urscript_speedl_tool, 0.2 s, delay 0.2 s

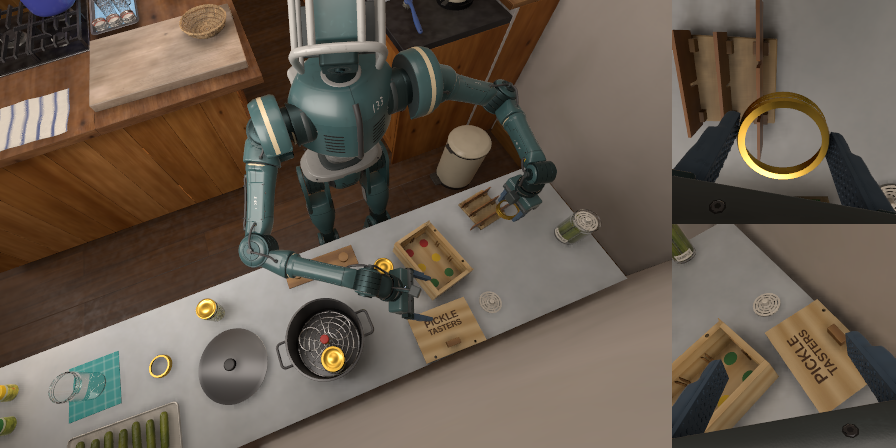R 187 888 184, 78 62 -6, -8 0 -100, 100. L 520 987 502, 0 100 -1, 35 -1 -94, 72. Base. Camera 1130, -6 90 42, 100 7 0

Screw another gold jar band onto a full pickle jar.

speedl(in_tool([-0.001, -0.004, -0.001, 0.00, 0.00, 0.00]), a=5) # right
rq_move(23) # right
speedl(in_tool([-0.096, -0.011, -0.003, 0.01, 0.01, -0.70]), a=5) # left
rq_move(116) # left
set_base([0.000, 0.000, 0.00])
